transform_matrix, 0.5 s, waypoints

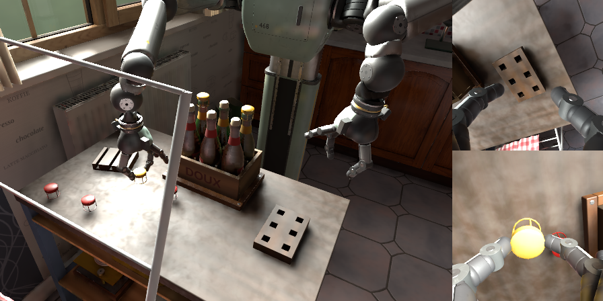R 677 -172 106, -3 0 -100, -98 17 3, 32, tips 0 -26 145, 23 85 142, 0 24 146, -23 84 142. L 537 336 252, -6 -9 -99, 55 83 -11, 51, tips 0 35 145, 23 -101 131, 0 -33 147, -23 -103 129. Base. Camera 1216 378 702, -73 -37 -57, -48 87 5
right matrix: -0.174 -0.984 -0.033 0.677 -0.985 0.174 0.004 -0.172 0.002 0.033 -0.999 0.106; gripper: 0.032; thumb: 0.000 -0.026 0.145; index: 0.023 0.085 0.142; middle: 0.000 0.024 0.146; ring: -0.023 0.084 0.142
left matrix: -0.832 0.551 -0.057 0.537 0.554 0.827 -0.093 0.336 -0.004 -0.109 -0.994 0.252; gripper: 0.051; thumb: 0.000 0.035 0.145; index: 0.023 -0.101 0.131; middle: 0.000 -0.033 0.147; ring: -0.023 -0.103 0.129
base: 0.000 0.000 0.000

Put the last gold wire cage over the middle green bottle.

right matrix: -0.163 -0.986 -0.037 0.653 -0.987 0.163 0.004 -0.151 0.002 0.037 -0.999 0.226; gripper: 0.017; thumb: 0.000 -0.017 0.142; index: 0.023 0.077 0.145; middle: 0.000 0.010 0.142; ring: -0.023 0.082 0.144
left matrix: -0.832 0.551 -0.057 0.537 0.554 0.827 -0.092 0.335 -0.004 -0.108 -0.994 0.253; gripper: 0.052; index: 0.023 -0.102 0.130; middle: 0.000 -0.034 0.147; ring: -0.023 -0.103 0.128
